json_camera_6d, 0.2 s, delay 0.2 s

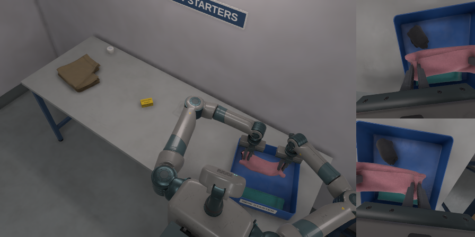R 570 275 1569, -2 63 78, 94 27 -19, 11. L 388 221 1606, -3 63 78, 94 28 -19, 12. Base. Camera 1565, 2 -63 -78
{"right": {"position": [0.570, 0.275, 1.569], "rotation": [0.334, -0.730, 0.596, 0.942, 0.275, -0.192], "gripper": 0.011}, "left": {"position": [0.388, 0.221, 1.606], "rotation": [0.333, -0.728, 0.599, 0.943, 0.275, -0.189], "gripper": 0.012}, "base": [0.000, 0.000, 0.000]}

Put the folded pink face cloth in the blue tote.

{"right": {"position": [0.569, 0.274, 1.569], "rotation": [0.331, -0.731, 0.597, 0.943, 0.270, -0.192], "gripper": 0.006}, "left": {"position": [0.387, 0.221, 1.606], "rotation": [0.330, -0.728, 0.601, 0.944, 0.272, -0.189], "gripper": 0.006}, "base": [-0.007, -0.046, 0.000]}
